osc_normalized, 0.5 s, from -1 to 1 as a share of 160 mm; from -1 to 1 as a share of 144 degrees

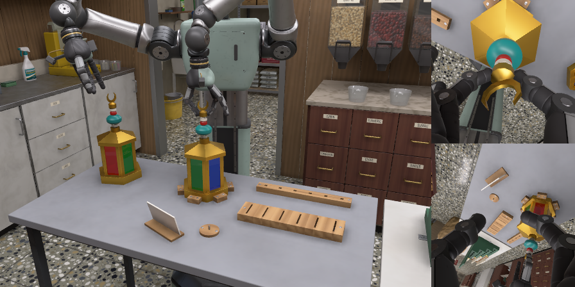R 521 -359 1242, 26 35 -90, -91 -22 -35, 40, tips 0 -30 145, 23 102 129, 0 28 147, -23 103 129. L 405 -36 1137, -1 4 -100, 12 -99 -4, 19, tips 0 19 144, 23 -78 145, 0 -18 146, -23 -78 145. Base. Camera 1613 140 1489, -93 -10 -36, -10 99 -2

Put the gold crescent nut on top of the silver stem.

[0.000, 0.000, 0.000, 0.000, 0.000, 0.000, 0.37, 0.000, 0.000, 0.000, 0.000, 0.000, 0.000, 0.000, 0.000, 0.000, 0.000, 0.000, 0.000, -0.004, 0.001, -0.001, 0.000, 0.000, -0.439, 0.93, 0.000, 0.000, 0.000, 0.000, 0.000, 0.000, 0.000, 0.000, 0.000, 0.000, 0.000, 0.000, 0.000, 0.000, 0.000]
